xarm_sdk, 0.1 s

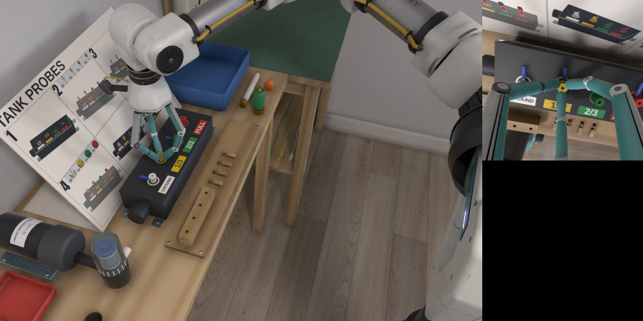R 635 -94 80, 1 0 -100, -17 -99 0, 9, tips 0 -11 199, 9 6 199, -11 4 199. Base. Camera 204 397 741, 29 -61 -73, -90 -44 1
arm.set_servo_cartesian([635.2, -93.9, 79.6, -179.8, -0.3, -9.7])
arm.set_gripper_position(44)
arm.move_thumb(0.0, -10.8, 198.6)
arm.move_index(8.5, 6.4, 199.0)
arm.move_middle(-10.6, 3.8, 199.4)
base.move(0.0, 0.0, 0.0)

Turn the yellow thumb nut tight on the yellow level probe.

arm.set_servo_cartesian([634.6, -93.6, 80.4, -180.2, -0.4, 13.8])
arm.set_gripper_position(0)
arm.move_thumb(0.0, -11.8, 198.6)
arm.move_index(8.5, 7.4, 198.9)
arm.move_middle(-11.6, 3.8, 199.5)
base.move(-0.1, 0.0, 0.0)
